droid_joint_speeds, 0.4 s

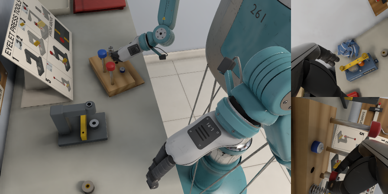R joints -6 59 -56 102 -45 -67 58, 297 -452 89, 26 -78 -57, 95 31 0, 8, tips 15 29 124, 16 60 125, 6 44 64. L joints 17 -2 -22 134 -10 -115 16, 389 129 340, 0 0 -100, -100 0 0, 96, tips 15 12 123, 21 -106 124, 4 -106 125. Torso joints 491. Base. Camera 535 249 761, -29 -54 -79, -90 44 3

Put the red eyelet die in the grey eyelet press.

[-0.05, 0.02, -0.03, 0.25, -0.05, -0.12, -0.14, 1.00, 0.000, 0.000, 0.000, 0.000, 0.000, 0.000, 0.000, 0.000, 0.000, 0.00, 0.00, 0.00, 0.00, 0.00, 0.00, 0.00, 0.00, 0.000, 0.000, 0.000, 0.000, 0.000, 0.000, 0.000, 0.000, 0.000, 0.000, 0.000, 0.000, 0.000]
